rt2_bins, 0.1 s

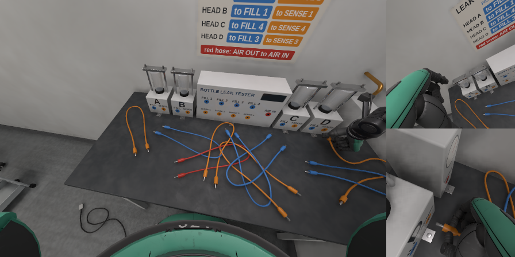R 434 -572 875, 40 24 -88, -17 -93 -33, 2, tips 20 34 106, 18 57 108, 7 46 62, -10 44 56, -22 42 51. L 414 117 1368, 0 0 -100, -100 0 0, 72, tips 15 12 123, 15 -106 124, 6 -44 74, -10 -40 66, -22 -39 60. Base. Head 0 47. Camera 109 1 1350, 63 0 -78, 0 -100 0

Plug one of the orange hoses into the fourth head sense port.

0 131 127 128 129 130 129 255 128 128 128 128 128 128 128 128 128 128 128 128 128 128 128 128 128 128 128 128 128 64 128 128 128 128 128 128 128 128 128 128 128 128 128 128 128 128 128 128 128 128
